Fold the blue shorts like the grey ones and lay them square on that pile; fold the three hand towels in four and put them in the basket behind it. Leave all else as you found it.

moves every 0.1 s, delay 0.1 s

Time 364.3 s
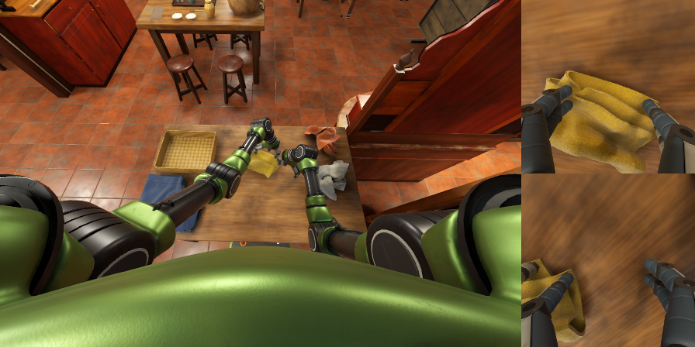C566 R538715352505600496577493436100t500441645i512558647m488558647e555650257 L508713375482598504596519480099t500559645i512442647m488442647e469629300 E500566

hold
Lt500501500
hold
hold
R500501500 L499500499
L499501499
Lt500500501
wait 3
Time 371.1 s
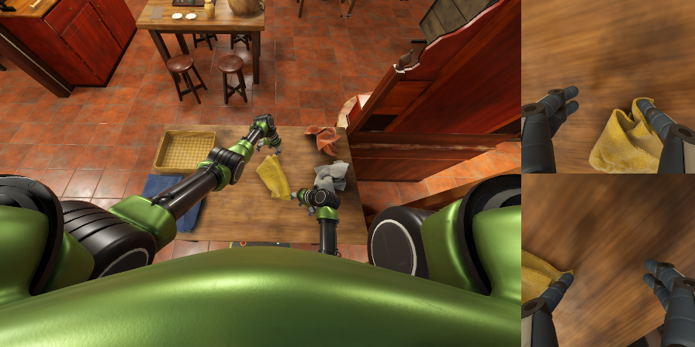C566 R552715301505600496577494436100t500441646i512558647m488558647e550643208 L510713380482598506594519470081t500550645i512452647m488452646e473620309 E500566

R499501492 L503501492500507501500t500495500i500505500m500505500
R499501492 L503500493500507501500t500494500i500505500m500505500
R499501492 L503501493500507501500t500495500i500505500m500505500
R499501492 L503501493500508500500t500495500i500505500m500505500
R499501492t500501500 L503501492500508500500t500495500i500505500m500505500
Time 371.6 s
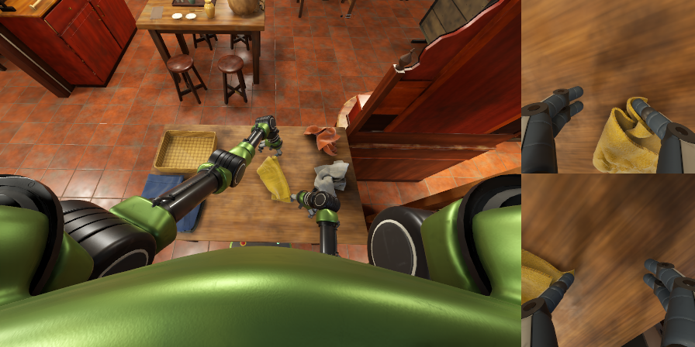C566 R552715299505600496577494436099t500442645i512558647m488558647e550642206 L512714378482598508590520462068t500543645i512458646m488458646e474621308 E500566

R499501492 L503501492500508500500t500495500i500505500m500505500
R498501493 L503500492500507501500t500495500i500505500m500505500
R499501495t500501501 L503500494t500495500i500505500m500505500
L503500495t500495500i500505500m500505500
Rt500500501 L503501497t500496500i500505500m500505500
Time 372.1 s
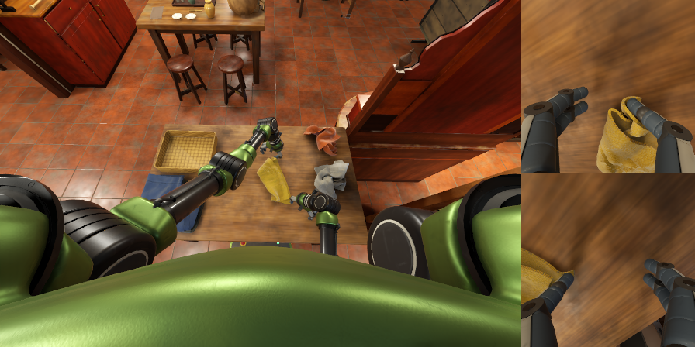C566 R552715297505600496577494436099t500442645i512558647m488558647e550641204 L513714375482598509586520454053t500535645i512465647m488465646e474622306 E500566

R499501498 L503501497t500496501i500505500m500505500
L503500497t500496501i500505500m500505500
L503500497t500496501i500505500m500505500
L503500497t500495500i500505500m500505500
L503501497t500495500i500505500m500505500
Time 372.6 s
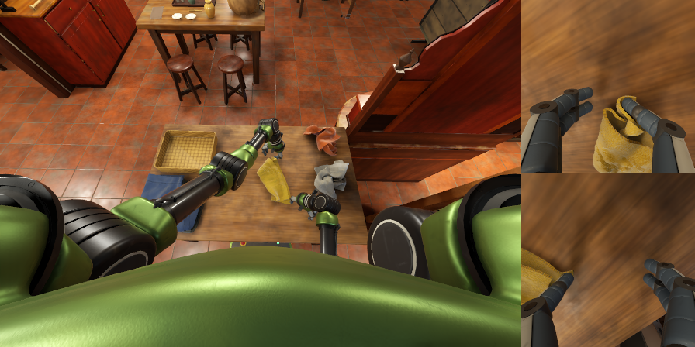C566 R552715297505600496577494436100t500441646i512558647m488558647e549641204 L515714375482598509586520453039t500528646i512471647m488471647e475622306 E500566

L503501497t500495500i500505500m500505500
L503500497t500495500i500505500m500505500
R499501498 L503500497t500495500i500505500m500505500
Rt500500499 L502500497t500495500i500505500m500505500
L502500497t500496500i500505500m500505500
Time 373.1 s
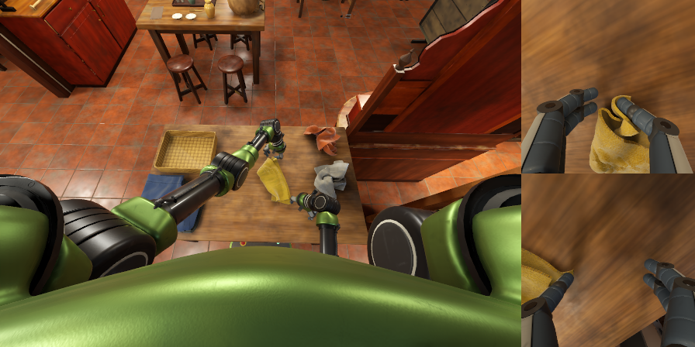C566 R552715297505600496577494436100t500441646i512558647m488558647e549641204 L516714374482598509586520453025t500521645i512478647m488478647e476622305 E500566

L503500497t500496500i500505500m500505500
L503500497t500496500i500505500m500505500
L503500497t500496500i500505500m500505500
L503500497t500496500i500505500m500505500
Rt500500501 L503501498t500496500i500505500m500505500
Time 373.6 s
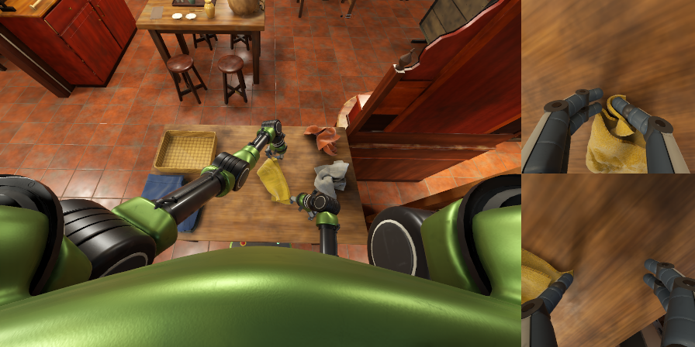C566 R552715296505600496577494436100t500441645i512558647m488558647e550641204 L518715373482598509586520453012t500514645i512485647m488485647e476622305 E500566

L502501498t500496501i500505500m500505500
L501501498t500497501i500505500m500505500
Lt500496501i500505500m500505500
Lt500495500i500505500m500505500
Lt500495500i500505500m500506500
